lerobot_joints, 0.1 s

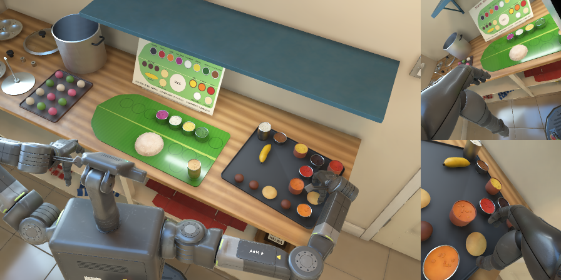R joints 82 102 -76 78 115 -56 -35, 385 -664 71, 1 0 -100, 100 9 1, 72, tips 15 3 124, 24 90 125, 6 90 125, -10 40 66, -22 39 59. L joints 153 49 -65 136 126 -107 94, 223 157 325, 0 0 -100, -100 0 0, 96, tips 15 12 123, 21 -106 124, 4 -106 125, -13 -107 122, -28 -104 102. Torso joints 184. Base. Camera -357 -304 1307, 60 5 -80, 11 -99 3
{"right_j1.pos": 81.9, "right_j2.pos": 101.9, "right_j3.pos": -75.8, "right_j4.pos": 77.9, "right_j5.pos": 114.8, "right_j6.pos": -55.7, "right_j7.pos": -35.3, "right_grip.pos": 75, "right_thumb_x.pos": 15.2, "right_thumb_y.pos": 3.2, "right_thumb_z.pos": 124.2, "right_index_x.pos": 24.0, "right_index_y.pos": 90.1, "right_index_z.pos": 125.4, "right_middle_x.pos": 6.3, "right_middle_y.pos": 90.3, "right_middle_z.pos": 125.3, "right_ring_x.pos": -9.9, "right_ring_y.pos": 40.3, "right_ring_z.pos": 66.3, "right_little_x.pos": -21.7, "right_little_y.pos": 38.9, "right_little_z.pos": 59.2, "left_j1.pos": 153.4, "left_j2.pos": 49.4, "left_j3.pos": -65.1, "left_j4.pos": 135.6, "left_j5.pos": 126.3, "left_j6.pos": -106.7, "left_j7.pos": 94.3, "left_grip.pos": 100, "left_thumb_x.pos": 15.1, "left_thumb_y.pos": 12.0, "left_thumb_z.pos": 123.1, "left_index_x.pos": 21.1, "left_index_y.pos": -105.7, "left_index_z.pos": 124.2, "left_middle_x.pos": 4.0, "left_middle_y.pos": -106.2, "left_middle_z.pos": 125.3, "left_ring_x.pos": -12.5, "left_ring_y.pos": -106.9, "left_ring_z.pos": 121.5, "left_little_x.pos": -28.1, "left_little_y.pos": -104.4, "left_little_z.pos": 102.2, "t1.pos": 184.2, "forward.pos": 0.0, "left.pos": 0.0, "turn_left.pos": 0.0}

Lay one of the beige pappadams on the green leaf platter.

{"right_j1.pos": 81.0, "right_j2.pos": 101.9, "right_j3.pos": -79.1, "right_j4.pos": 78.0, "right_j5.pos": 117.1, "right_j6.pos": -52.0, "right_j7.pos": -37.4, "right_grip.pos": 76, "right_thumb_x.pos": 15.2, "right_thumb_y.pos": 3.4, "right_thumb_z.pos": 124.2, "right_index_x.pos": 23.9, "right_index_y.pos": 89.7, "right_index_z.pos": 125.4, "right_middle_x.pos": 6.3, "right_middle_y.pos": 89.9, "right_middle_z.pos": 125.3, "right_ring_x.pos": -10.0, "right_ring_y.pos": 40.2, "right_ring_z.pos": 66.2, "right_little_x.pos": -20.9, "right_little_y.pos": 39.6, "right_little_z.pos": 59.3, "left_j1.pos": 153.4, "left_j2.pos": 49.4, "left_j3.pos": -65.1, "left_j4.pos": 135.6, "left_j5.pos": 126.3, "left_j6.pos": -106.7, "left_j7.pos": 94.3, "left_grip.pos": 100, "left_thumb_x.pos": 15.1, "left_thumb_y.pos": 12.0, "left_thumb_z.pos": 123.1, "left_index_x.pos": 21.1, "left_index_y.pos": -105.7, "left_index_z.pos": 124.2, "left_middle_x.pos": 4.0, "left_middle_y.pos": -106.2, "left_middle_z.pos": 125.3, "left_ring_x.pos": -12.5, "left_ring_y.pos": -106.9, "left_ring_z.pos": 121.5, "left_little_x.pos": -28.1, "left_little_y.pos": -104.4, "left_little_z.pos": 102.2, "t1.pos": 184.2, "forward.pos": 0.0, "left.pos": 0.0, "turn_left.pos": 0.0}
